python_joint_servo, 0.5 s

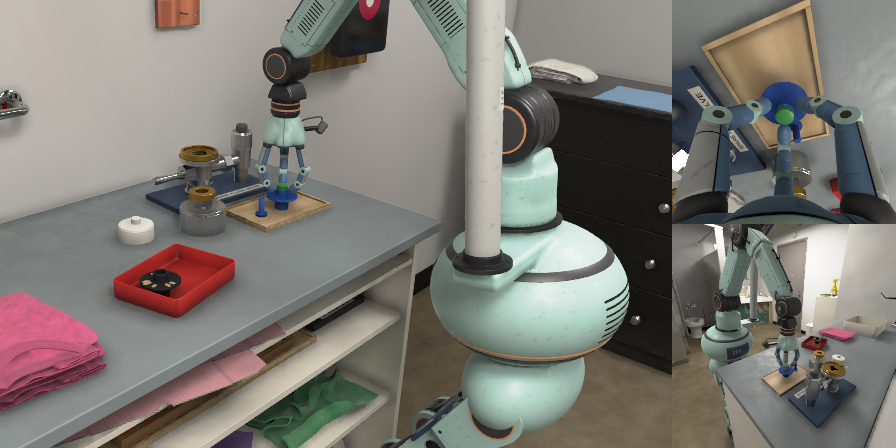R joints -5 27 109 0 36 -124, 448 41 63, -1 1 -100, -63 77 1, 34, tips 0 -25 146, 22 12 147, -21 13 147. Torso joints 268. Base. Camera -522 1158 607, 55 -74 -39, -79 -61 7
arm.servo_j([-0.083, 0.478, 1.905, -0.008, 0.622, -2.171])
arm.gripper.move(0.034)
arm.move_thumb(0.000, -0.025, 0.146)
arm.move_index(0.022, 0.012, 0.147)
arm.move_middle(-0.021, 0.013, 0.147)
torso.move(0.268)
base.move(0.000, 0.000, 0.000)

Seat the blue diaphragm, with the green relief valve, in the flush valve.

arm.servo_j([-0.082, 0.500, 1.907, -0.008, 0.598, -2.171])
arm.gripper.move(0.011)
arm.move_thumb(0.000, -0.013, 0.146)
arm.move_index(0.011, 0.006, 0.147)
arm.move_middle(-0.011, 0.007, 0.147)
